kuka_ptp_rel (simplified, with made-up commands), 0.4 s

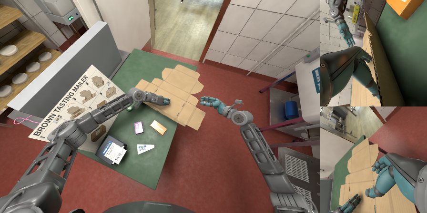R joints 1 47 -13 104 74 -40 77, 547 -238 964, 24 94 -26, 74 -34 -57, 60, tips 15 10 124, 21 84 125, 4 85 125, -12 84 121. L joints 45 32 -66 82 86 -41 -89, 572 31 873, 51 -19 -84, 29 95 -4, 96, tips 12 14 122, 20 -105 124, 4 -106 126, -13 -107 122. Torso joints 427. Base. Head 5 66. Camera 219 5 1568, 41 3 -91, 8 -100 0

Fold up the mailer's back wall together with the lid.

R: PTP_REL {A1 12.31, A2 -12.04, A3 3.40, A4 -30.46, A5 24.06, A6 -8.42, A7 -22.77}
R: GRIP(59.6)
L: PTP_REL {A1 -0.01, A2 0.08, A3 -0.05, A4 0.17, A5 -0.07, A6 0.03, A7 0.16}
L: SET_thumb({thumb_x 1.3, thumb_y -0.7, thumb_z 0.0})
L: SET_index({index_x 1.2, index_y -0.2, index_z 0.5})
